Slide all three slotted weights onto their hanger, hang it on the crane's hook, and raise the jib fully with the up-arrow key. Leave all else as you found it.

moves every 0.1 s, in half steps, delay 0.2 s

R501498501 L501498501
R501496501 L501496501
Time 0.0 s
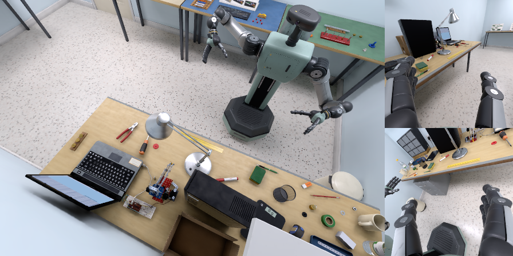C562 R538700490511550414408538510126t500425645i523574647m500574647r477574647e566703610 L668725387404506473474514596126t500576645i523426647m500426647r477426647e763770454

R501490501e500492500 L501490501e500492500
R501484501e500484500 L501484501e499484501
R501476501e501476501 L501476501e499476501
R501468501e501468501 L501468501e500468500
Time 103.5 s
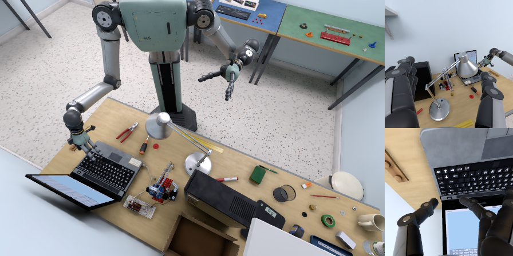C562 R349738335485593467590498456043t500469645i523602629m500529647r477602629e378706437 L525646379435507424426514565126t500576645i523426647m500426647r477426647e568692488

R498498501
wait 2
Rt500504501i500496503m500499501r500496503
Rt500519503i500482513m500493503r500482513
Rt500540500i500442527m500487508r500442527
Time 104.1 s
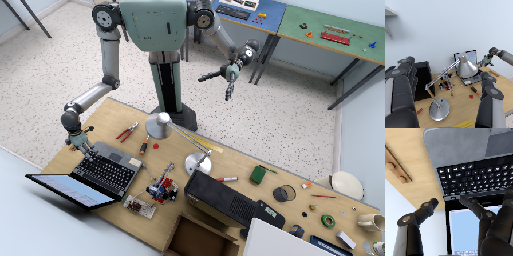C562 R347739335484594469588499453043t500469645i523602629m500529647r477602629e376705435 L525646379435507424426514565126t500576645i523426647m500426647r477426647e568692488

Rt500558491i500420524m500482508r500420524
Rt500557483i500424514m500484505r500424514
hold
Rm500488499
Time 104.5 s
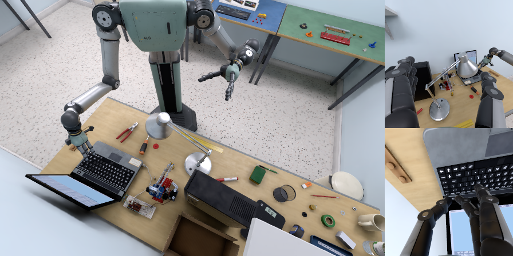C562 R347739335484594469588499453000t500506647i523546656m500520655r477546656e376705435 L525646379435507424426514565126t500576645i523426647m500426647r477426647e568692488

Rt500513491i500490498m500490499r500490498
Rt500507493i500492492m500476491r500487490
Rt500492500i500494476m500476475r500494476
Rt500482500i500501460m500482457r500502460
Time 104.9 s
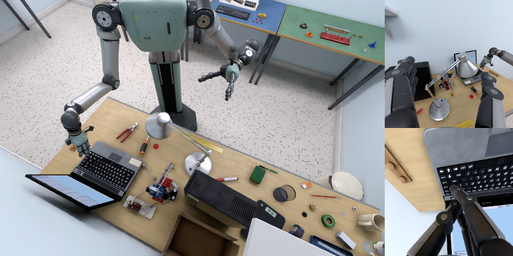C562 R347739335484594469588499453000t500520644i523510655m500531658r477510655e376705435 L525646379435507424426514565126t500576645i523426647m500426647r477426647e568692488

Rt500482501i500507464m500487456r500509465
Rt500484502m500486464r500510478
Rt500494499m500494481
Rt500494500i500504497m500500495r500504497
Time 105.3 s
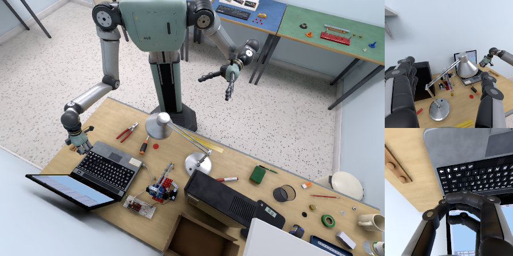C562 R347739335484594469588499453000t500506643i523506616m500515620r477506616e376705435 L525646379435507424426514565126t500576645i523426647m500426647r477426647e568692488

Ri500502496m500500498r500502496
R499506503t500496502
R499516503m500499499r500501498
R501536502t500500501m500499499
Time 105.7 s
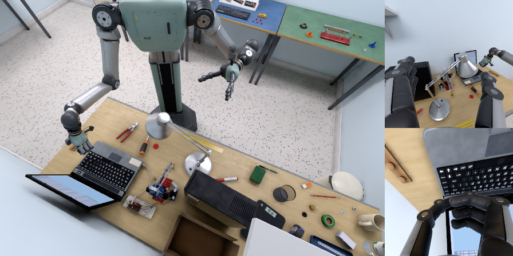C562 R347739335484594469588499453000t500501643i523511610m500513610r477510610e376705435 L525646379435507424426514565126t500576645i523426647m500426647r477426647e568692488

R503556503
R502564504500500500500m500499499
R499560503t500501501m500499499
R501546502
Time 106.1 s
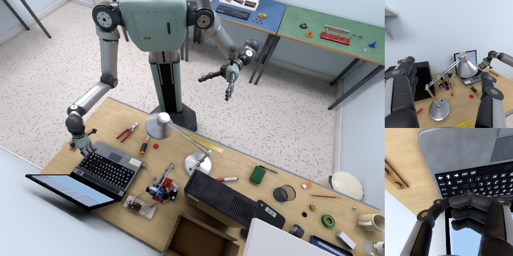C562 R348748335484594470588500453000t500499644i523511608m500512609r477511608e373705438 L525646379435507424426514565126t500576645i523426647m500426647r477426647e568692488

R502528504
R499512503
R501504502
hold
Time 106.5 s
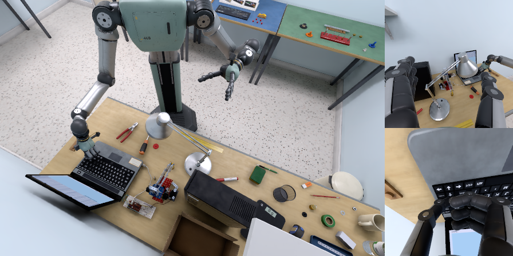C562 R348757336484594470588500453000t500500645i523511608m500512608r477511608e368705440 L525646379435507424426514565126t500576645i523426647m500426647r477426647e568692488

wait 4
R501498502
hold
R501498502
hold
hold
R499500503
R499504503
R499506503
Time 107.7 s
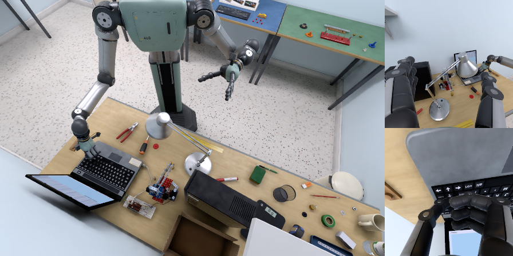C562 R348757336484594469588500453000t500500645i523511608m500512608r477511608e368705441 L525646379435507424426514565126t500576645i523426647m500426647r477426647e568692488

R500506500
R500506500
R499504503
R499504503
